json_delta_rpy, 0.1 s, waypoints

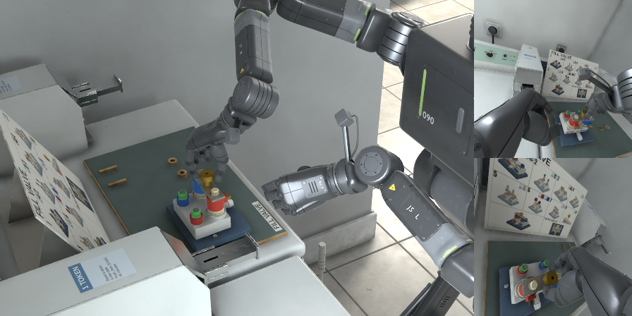R 492 -221 141, 0 0 -100, 73 -68 0, 17, tips 15 25 124, 16 69 126, 7 45 63, -10 43 56, -22 42 51. L 431 -41 214, 7 -82 -58, -100 -8 0, 6, tips 15 -31 124, 15 -63 126, 6 -43 74, -10 -40 66, -21 -39 59. Base. Camera 1008 991 1141, -35 -73 -59, -89 46 -3

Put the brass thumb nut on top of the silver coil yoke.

{"right": {"position": {"x": -0.1, "y": -1.1, "z": 0.9}, "rotation": {"roll": 0.3, "pitch": -0.1, "yaw": 36.3}, "grip": 0.22, "thumb": {"thumb_x": 0.0, "thumb_y": -3.6, "thumb_z": 0.0}, "index": {"index_x": -0.1, "index_y": 2.0, "index_z": 0.0}, "middle": {"middle_x": 0.0, "middle_y": -0.7, "middle_z": 0.8}, "ring": {"ring_x": -0.1, "ring_y": -0.4, "ring_z": 1.0}, "little": {"little_x": 0.7, "little_y": -1.0, "little_z": 0.7}}, "left": {"position": {"x": -0.8, "y": -1.1, "z": 0.1}, "rotation": {"roll": 0.8, "pitch": 0.0, "yaw": 0.3}, "thumb": {"thumb_x": 0.5, "thumb_y": 0.0, "thumb_z": -0.1}, "index": {"index_x": 0.4, "index_y": -0.1, "index_z": -0.1}, "middle": {"middle_x": 0.3, "middle_y": -0.1, "middle_z": -0.3}, "ring": {"ring_x": 0.0, "ring_y": 0.0, "ring_z": -0.1}, "little": {"little_x": 0.3, "little_y": -0.1, "little_z": 0.0}}, "base": {"forward": -0.2, "left": 0.0, "turn_left": 0.0}}
